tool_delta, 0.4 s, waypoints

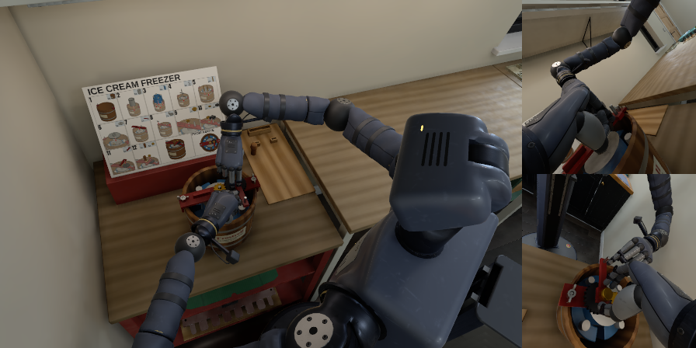R -27 812 632, 0 100 0, 1 0 -100, 33, tips 15 23 124, 24 71 125, 7 71 125, -10 40 66, -22 39 60. L -14 825 542, 31 74 60, -34 68 -66, 0, tips 21 -44 80, 17 -51 125, 6 -44 74, -10 -40 67, -22 -39 60. Base. Camera 1063, 5 78 62, 100 -6 0

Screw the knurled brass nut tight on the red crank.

R499500502500500500486t500507500i500493500m500491500r500500500l500500500 L500504504499500500500t501499500i500500499m500500501r500500500l499500501 B500500500
